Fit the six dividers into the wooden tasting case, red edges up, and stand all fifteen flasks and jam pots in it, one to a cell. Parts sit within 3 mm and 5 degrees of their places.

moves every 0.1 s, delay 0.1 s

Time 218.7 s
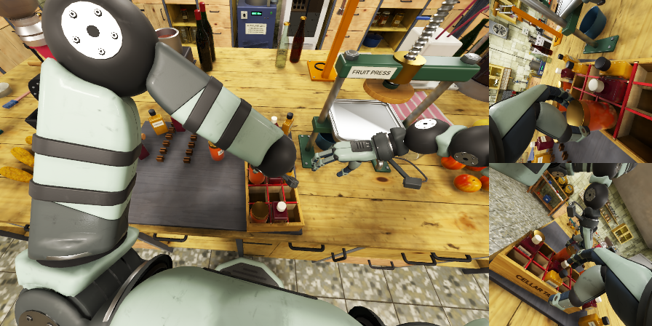C556 R556603315474596504405474518063t512501604i520577605m505577605r491534555e614541247 L509614328476597509468501405044t513490604i521433605m505434605r492464547e467523299 E513556

L499522499
L499519499t500487498i498506499m500506499
L499513499t500495500i499503500m500503500
L499508499t500501500i501500500m500499500
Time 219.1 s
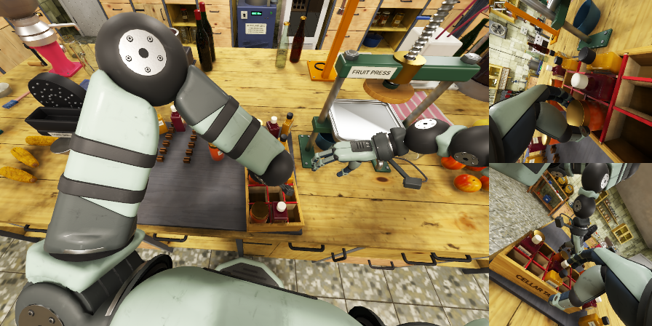C556 R556603315474596504405474518063t512501604i520577605m505577605r491534555e614541247 L509624328476597509468501405045t513490604i520433605m505434605r492464547e472528302 E513556

Li501499500
L498501499m500499500
Lt500501500i500499500m500499500
R499500500 Lt500502500i500497500m500497500
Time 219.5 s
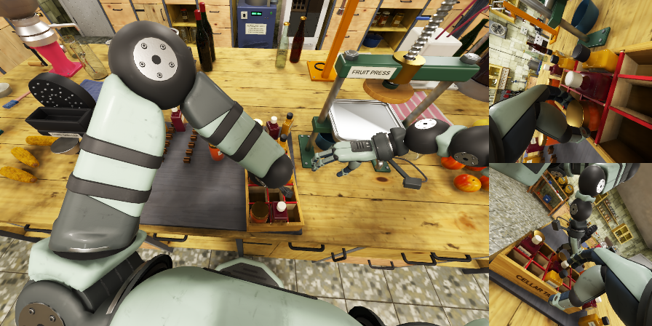C556 R556603315474596504405474518063t512501604i520577605m505577605r491534555e614541247 L509625328476597509468501405048t513492604i521431605m505432605r492464547e472529303 E513556

Lt500506500i500494500m500493500r500501502
Li499493500m500493500r500501504
Lt500503500r500502506
R498499499 Li499498500r500502505
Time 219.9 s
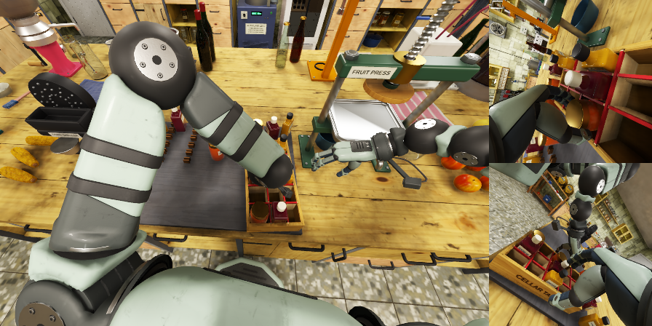C556 R556603315474596504405474518063t512501604i520577605m505577605r491534555e614541247 L509626328476597509468501405060t513497604i520425605m505425605r492465550e472529302 E513556

R494500503500501500500 L499492499r500501505
R489502509500503500500 L499484499e492493498
R481504518500506499500 L495482500
R473506527500508499500 L490484502500499499500t500498500i500502500m500501500
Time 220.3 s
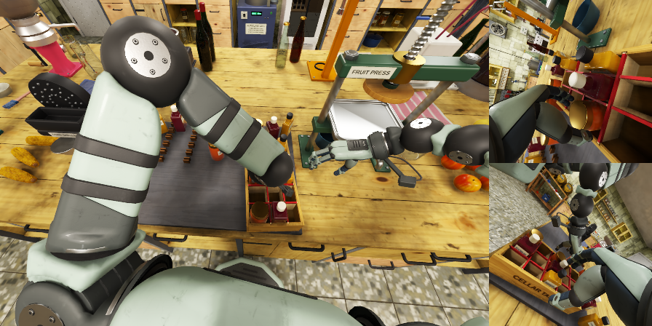C556 R551605319475597505406474523063t512501604i520577605m505577605r491534555e612541252 L508621328476597509468501405061t513497604i520424605m505425605r492466555e469526302 E513556

R467507532500509499500 L478488506500496499500t500495500i500505500m500505500
R464508534499510498500 L465491510500493498500t500492500i500508500m500508500
R463508534499511498500 L454493513501491497500t500489500m500510500
R464507534500511499500 L449494515501491497500t500495500i500505500m500505500e452499505
